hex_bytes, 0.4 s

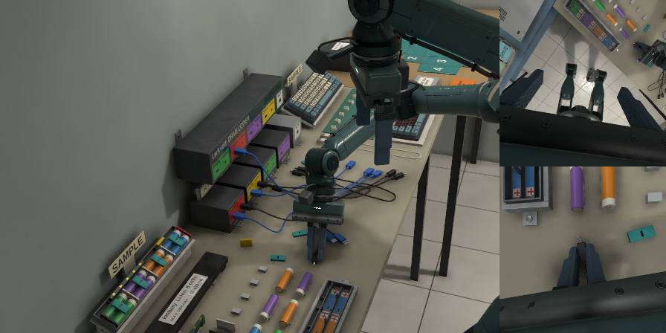R 83 900 1076, -13 87 -48, -97 -1 24, 11. L 149 450 800, 0 100 0, -6 0 100, 110. Base. Camera 915, -4 52 85, 100 7 0

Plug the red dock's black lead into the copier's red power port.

85980575F7F4801816FFF800800800800800800000800800800
